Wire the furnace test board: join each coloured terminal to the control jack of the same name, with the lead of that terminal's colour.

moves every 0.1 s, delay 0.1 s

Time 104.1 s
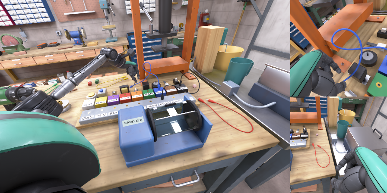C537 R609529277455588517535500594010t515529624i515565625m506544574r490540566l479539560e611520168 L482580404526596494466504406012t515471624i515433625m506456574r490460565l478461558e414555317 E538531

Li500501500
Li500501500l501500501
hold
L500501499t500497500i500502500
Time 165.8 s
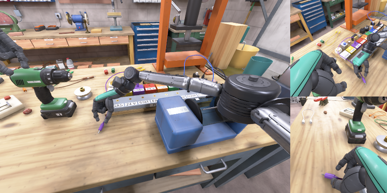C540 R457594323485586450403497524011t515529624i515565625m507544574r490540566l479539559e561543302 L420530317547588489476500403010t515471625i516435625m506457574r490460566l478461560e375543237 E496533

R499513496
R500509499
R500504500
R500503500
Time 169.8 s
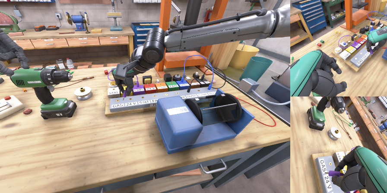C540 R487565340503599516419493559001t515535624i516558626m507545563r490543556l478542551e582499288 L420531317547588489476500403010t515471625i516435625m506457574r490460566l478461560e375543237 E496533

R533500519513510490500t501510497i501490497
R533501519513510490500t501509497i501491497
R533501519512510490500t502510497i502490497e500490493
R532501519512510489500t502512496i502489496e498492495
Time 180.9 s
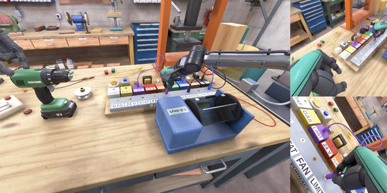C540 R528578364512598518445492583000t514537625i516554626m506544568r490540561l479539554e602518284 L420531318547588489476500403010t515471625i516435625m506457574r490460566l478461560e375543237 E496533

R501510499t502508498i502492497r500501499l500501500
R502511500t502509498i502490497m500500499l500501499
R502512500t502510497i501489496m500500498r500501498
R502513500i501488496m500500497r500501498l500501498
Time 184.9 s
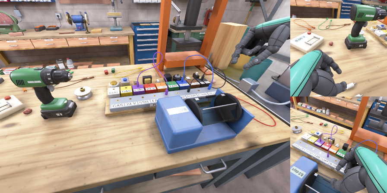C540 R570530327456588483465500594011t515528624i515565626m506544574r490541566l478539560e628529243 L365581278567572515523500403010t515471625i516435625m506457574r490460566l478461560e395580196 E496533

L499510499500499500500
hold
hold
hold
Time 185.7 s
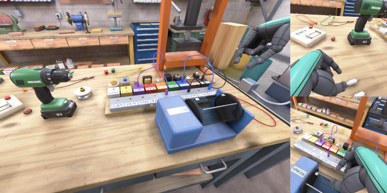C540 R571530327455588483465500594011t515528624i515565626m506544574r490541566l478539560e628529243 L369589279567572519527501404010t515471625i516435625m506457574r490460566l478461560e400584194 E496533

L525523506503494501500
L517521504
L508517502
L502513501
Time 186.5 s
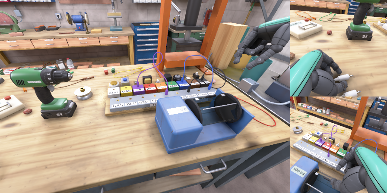C540 R571530327455588483465500594011t515528624i515565626m506544574r490541566l478539560e628529243 L376599281565572524532504405009t518471624i516435625m506457574r490460566l478461560e409590191 E496533

Lt496501500
Lt495501500
L501504501
Lt496498500i500502500
Lt497495500i500504500
Li500504500
L500504501t497495500i500505500
Lt496494499i500505500
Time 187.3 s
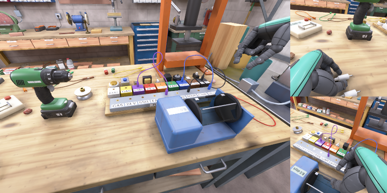C540 R571530327455588483465500594011t515528624i515565626m506544574r490541566l478539560e628529243 L376600281565572524531503405006t518468625i516439625m506457574r490460566l478461560e409590192 E496533

Lt496494499i500505500
Lt496498499
Lt497494498i501505498m500500499r500500499
Lt498490497i502509497m500500497r500500497l501499498
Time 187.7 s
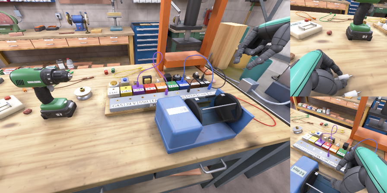C540 R571530327455588483465500594011t515528624i515565626m506544574r490541566l478539560e628529243 L376599281565572525532504405002t518466625i516441626m506457574r490460566l478461560e409590192 E496533

Lt498487496i502512495
L501503500m500500497r500500497l501499497
L501498500m500500497r500500497
L500492500m500500497r500500497l500500498
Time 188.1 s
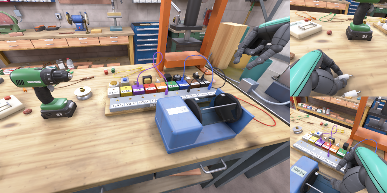C540 R571530327455588483465500594011t515528624i515565626m506544574r490541566l478539560e628529243 L376600281565572525532504405001t518465624i516442625m506456571r490460563l479460557e409590191 E496533

L500487500t499490497i501510497m500500497r500500497l500500498
L500485499t500493498i501506498m500500497l500500498
L500485499t501495499i501505499m500500497r500499498l500499498
L500487500
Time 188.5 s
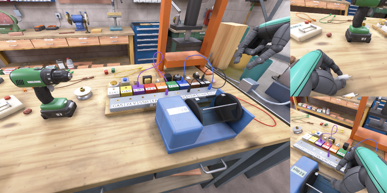C540 R571530327455588483465500594011t515528624i515565626m506544574r490541566l478539560e628529243 L376595281565572524532504405001t516465624i516442625m507456567r490460560l479460554e408589191 E496533

L501492500r500498500
Lt500494498m500500501
L500500500
hold
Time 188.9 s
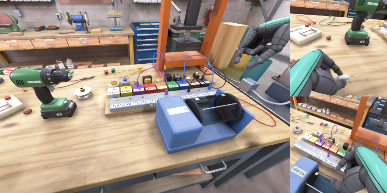C540 R571530327455588483465500594011t515528624i515565626m506544574r490541566l478539560e628529243 L376591281565572524532504405001t517465625i516442626m507456566r490458559l478459553e407589191 E496533

L500498500
L500490500
L500480500
L500471500e488490500
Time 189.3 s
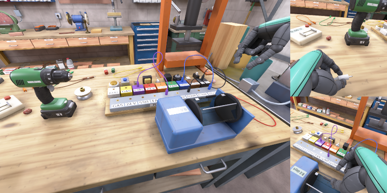C540 R571530327455588483465500594011t515528624i515565626m506544574r490541566l478539560e628529243 L376590281565572525532504405001t517465624i516441626m507456567r490458559l478459553e406588192 E496533

L501467499
L501471499
L500478500
L500488500
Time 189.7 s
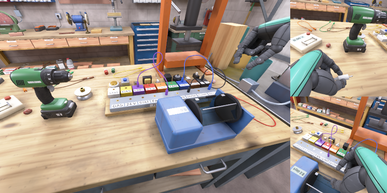C540 R571530327455588483465500594011t515528624i515565626m506544574r490541566l478539560e628529243 L376576281565572525532504405001t517465624i516441626m507456567r490458559l478459553e400584193 E496533

L500496500
hold
hold
Le501504505
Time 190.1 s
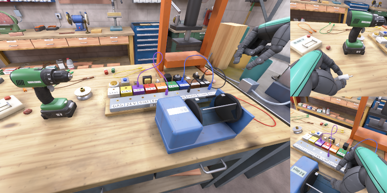C540 R571530327455588483465500594011t515528624i515565626m506544574r490541566l478539560e628529243 L376574281565572525532504405001t517465624i516441626m507456567r490458559l478459553e400584193 E496533

L499500500e504511514
Le506516522
Le507517525
L499500499e507516526
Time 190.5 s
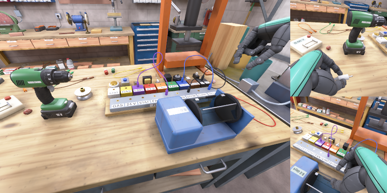C540 R571530327455588483465500594011t515528624i515565626m506544574r490541566l478539560e628529243 L376574281566571525532504405001t517465624i516441626m507456567r490458559l478459553e401588198 E496533

Le506513526
L500499499499500501500
Le501503506
hold
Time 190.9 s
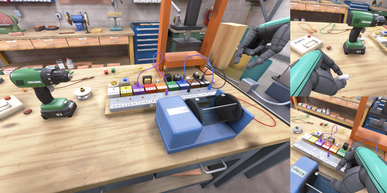C540 R571530327455588483465500594011t515528624i515565626m506544574r490541566l478539560e628529243 L376574281565572524532503405001t517465624i516441626m507456567r490458559l478459553e404593208 E496533

hold
hold
L508494506499502503500e496495495
L517489511499505507500e491492496
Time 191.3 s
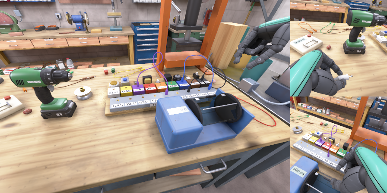C540 R571530327455588483465500594011t515528624i515565626m506544574r490541566l478539560e628529243 L377573282564573523530503405001t517465624i516441626m507456567r490458559l478459553e403593208 E496533

L527486517498508510500
L534485521497510512500
L539486524497511514500
L540489525498512515500t502493498i501507497
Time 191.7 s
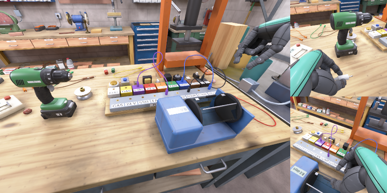C540 R571530327455588483465500594011t515528624i515565626m506544574r490541566l478539560e628529243 L390567290553584511516503401001t517465624i516441626m507456567r490458559l478459553e397588209 E496533

L541492525499512515500t502492498i501508497m500500499r500500499
L542495525500511514500t502491497i501509497m500499498r500500498l500500499
L542498525501511514500t501490497i501510497l500499499
L542499525502511514500t501489497i502511497m500499498r499499498l500499498
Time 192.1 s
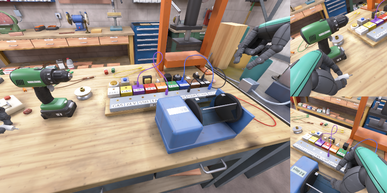C540 R571530327455588483465500594011t515528624i515565626m506544574r490541566l478539560e628529243 L408565301533594503497504400001t519465624i516442625m507455565r490458558l478459552e388579215 E496533

L543499526503512515500t500489496i502512496m500500498
L543499525503512514500
L539500522503510512500
L535500520504509511500
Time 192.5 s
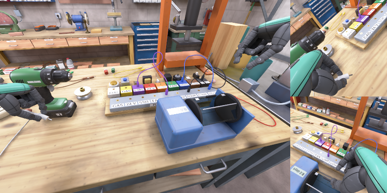C540 R571530327455588483465500594011t515528624i515565626m506544574r490541566l478539560e628529243 L425565311513599501479504402001t519465624i516443626m507455563r490457556l478458551e378563224 E496533

L530500518504508510500e487453520
L524500516503506508500e496477525
L521499515504505507500e507509533
L522499515504506506500t500490498i502509497e513523537
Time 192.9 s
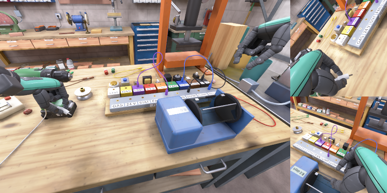C540 R571530327455588483465500594011t515528624i515565626m506544574r490541566l478539560e628529243 L436566319499600505469505405001t519465624i516443626m507455563r490457556l478458551e376553236 E496533

L527499517504508508500t500494499i501506498
L535499521506510511500t499495499i501505499m500500501r500500501l501501501
L541499524508511513500i500505498m500500502r500501502l501501502
L543499524508511513500t499494498m500501503
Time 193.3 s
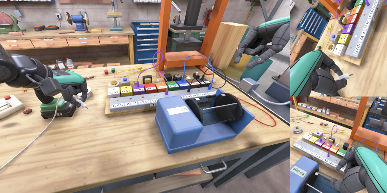C540 R571530327455588483465500594011t515528624i515565626m506544574r490541566l478539560e628529243 L450565328485598514455506411002t519465625i516442626m507455564r490458557l478459552e387561256 E496533

L543500524508511513500t500493498i501507498m500500501
L542500524509511512500t499492497i501509497r500500499
L541500524510511511500t500491497i502510497m500499498r500499498l500499499
L540501524511512511500t500490497i502511496
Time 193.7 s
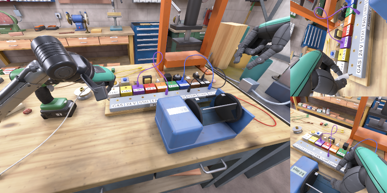C540 R571530327455588483465500594011t515528624i515565626m506544574r490541566l478539560e628529243 L466565337471592527441506419001t519465624i516442626m507455565r490458558l478459553e397562269 E496533

L540501524511512511500t500488497i502512496m500500498l500499499
L540501523511511510500l500500499
L540502523511511509500
L539503522511511508500t500489496
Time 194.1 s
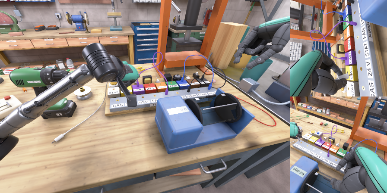C540 R571530327455588483465500594011t515528624i515565626m506544574r490541566l478539560e628529243 L485565349462579549426506433001t519464625i516442626m507455563r490457557l478458551e413561282 E496533

L536505520511510507500
L533509517511510506500
L523515511508507504500
L510522505
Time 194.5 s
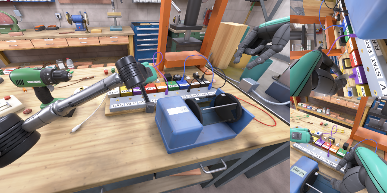C540 R571530327455588483465500594011t515528624i515565626m506544574r490541566l478539560e628529243 L499568357462567564417507444001t519464624i516442626m507455563r490457556l478458551e421562286 E496533

L502524502501501500500t499491497i501510496r500499499e497508495
L499522501t499494498i501506498
L499516500500501499500t499495499i501505499m500500502r500501501l501500501
Lr500501502l501501502
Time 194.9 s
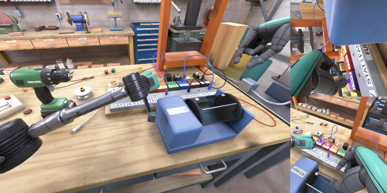C540 R571530327455588483465500594011t515528624i515565626m506544574r490541566l478539560e628529243 L500578358463566565417507445002t518465625i516442626m507455563r490457556l478458551e421565284 E496533

Li501506498m500501503r500501502
Lr500501502l501501502
hold
hold
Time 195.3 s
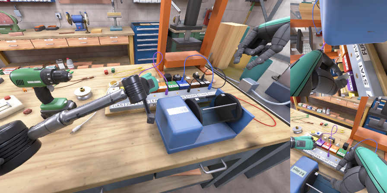C540 R571530327455588483465500594011t515528624i515565626m506544574r490541566l478539560e628529243 L500578358463566565416507445001t518465625i516442625m507456566r490458559l479460554e420565284 E496533

L500501500500500502500
L500501501501499504500
L500501501501499506500
L500501501501500507500
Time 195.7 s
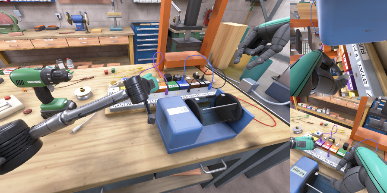C540 R571530327455588483465500594011t515528624i515565626m506544574r490541566l478539560e628529243 L500579358459564566417503445001t518465625i516442625m507456566r490459559l479460554e422565284 E496533

L500501501501500506500
L500502501502500505500
L500504501501500504500
L500504501500500503500
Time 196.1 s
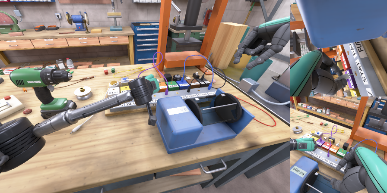C540 R571530327455588483465500594011t515528624i515565626m506544574r490541566l478539560e628529243 L500579359454559567417498445001t518465625i516442625m507456566r490459559l479460554e423564285 E496533

L500503500
hold
hold
hold
L500499500498500500500
